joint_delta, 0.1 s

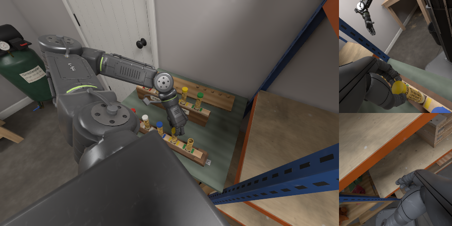R joints 111 126 -132 125 -76 56 -141, 263 -329 105, -14 87 -48, 76 -21 -62, 81, tips 13 -10 103, 18 89 104, 3 90 105, -11 90 102, -24 88 86. L joints 61 98 -83 137 112 -54 -67, 269 259 134, 0 0 -100, 5 100 0, 21, tips 13 -22 104, 20 -56 105, 5 -56 105, -9 -35 47, -18 -35 43. Torso joints 793. Base. Head 53 53. Camera 95 60 595, 36 49 -80, 80 -60 0

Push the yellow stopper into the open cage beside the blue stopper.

L495496496496494506498485t501490498i499505499m500504499r500500500l500500500 B500500500
